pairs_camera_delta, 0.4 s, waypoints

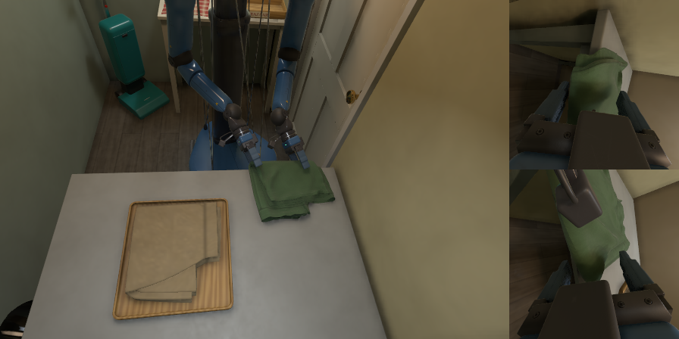R 5 -21 1123, 42 91 0, 17 -7 -98, 85. L 194 -13 1166, 41 91 1, 17 -7 -98, 85. Base. Camera 937, 10 -56 -82

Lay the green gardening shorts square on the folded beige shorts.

R: position x=+1 y=+1 z=-1 | L: position x=+1 y=+1 z=-1 rotation rx=+0.0 ry=+0.0 rz=+0.1 | base forward=+1 left=-1 turn_left=+0.0
